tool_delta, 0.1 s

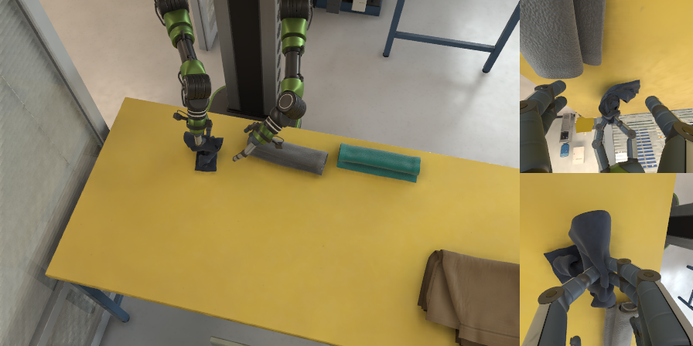R -239 1443 927, 4 98 17, 21 -18 96, 5, tips 0 -16 146, 12 5 148, -12 7 148. L -104 1451 892, -62 78 11, -35 -14 -93, 106, tips 0 62 145, 12 -61 147, -12 -61 147. Base. Camera 2328, -3 88 47, 100 3 0

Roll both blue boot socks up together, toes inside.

R498490499488501494495t500511496i500490495m500491496 L500500500500500500501t500501500i500500500m500500500 B500500500
